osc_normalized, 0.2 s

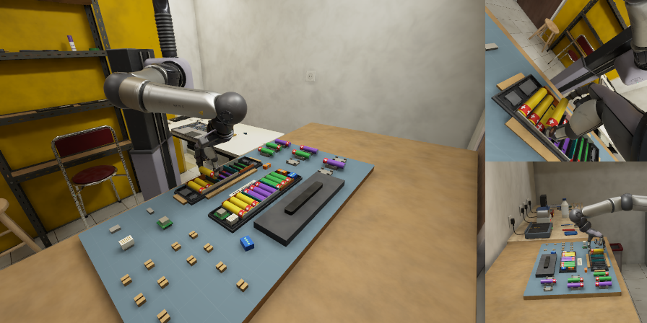R 277 -474 69, 0 0 -100, -77 64 0, 41, tips 13 4 105, 12 77 105, 5 38 53, -8 36 47. Base. Camera 420 -1004 350, -8 90 -44, 100 7 -4

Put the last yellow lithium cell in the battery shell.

[-0.001, -0.002, -0.006, 0.000, 0.000, 0.000, 0.38, 0.000, 0.000, 0.000, 0.000, 0.000, 0.000, 0.000, 0.000, 0.000, 0.000, 0.000, 0.000, 0.000, 0.000, 0.000]
